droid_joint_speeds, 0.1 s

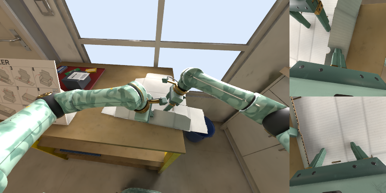R joints 83 29 -76 88 109 -89 -3, 563 -72 817, 4 35 -93, 100 -9 0, 79. L joints 79 26 -77 120 86 -100 20, 465 9 842, 29 -31 -91, -94 10 -33, 0. Torso joints 217. Base. Camera 196 9 1251, 69 8 -72, 11 -99 0

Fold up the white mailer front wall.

[0.01, 0.01, 0.00, 0.04, 0.00, 0.00, 0.03, 0.27, 0.11, 0.04, -0.03, 0.22, 0.13, -0.13, 0.24, 1.00, -0.001, 0.000, 0.000, 0.00]
